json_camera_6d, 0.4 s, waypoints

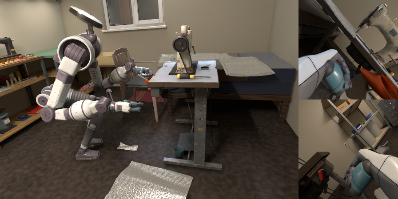R -54 35 1290, 88 -7 46, 46 28 -84, 0, tips 29 54 100, 26 59 153, 8 54 93. L -11 -202 1700, 25 58 -78, -96 1 -30, 0, tips 24 -48 133, 28 -65 135, 9 -55 85. Base. Camera 1132, -8 -92 -39
{"right": {"position": [-0.054, 0.035, 1.290], "rotation": [0.075, -0.957, -0.281, 0.460, 0.283, -0.841], "gripper": 0.000, "thumb": [0.029, 0.054, 0.100], "index": [0.026, 0.059, 0.153], "middle": [0.008, 0.054, 0.093]}, "left": {"position": [-0.011, -0.202, 1.700], "rotation": [0.163, -0.818, -0.552, -0.955, 0.009, -0.296], "gripper": 0.000, "thumb": [0.024, -0.048, 0.133], "index": [0.028, -0.065, 0.135], "middle": [0.009, -0.055, 0.085]}, "base": [0.000, 0.000, 0.000]}

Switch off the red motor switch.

{"right": {"position": [-0.057, 0.000, 1.276], "rotation": [0.086, -0.957, -0.279, 0.460, 0.286, -0.841], "gripper": 0.000, "thumb": [0.030, 0.055, 0.100], "index": [0.026, 0.061, 0.154], "middle": [0.008, 0.055, 0.093]}, "left": {"position": [-0.015, -0.236, 1.687], "rotation": [0.161, -0.811, -0.562, -0.957, 0.012, -0.291], "gripper": 0.000, "thumb": [0.025, -0.050, 0.132], "index": [0.028, -0.063, 0.134], "middle": [0.009, -0.055, 0.085]}, "base": [0.001, 0.000, 0.000]}
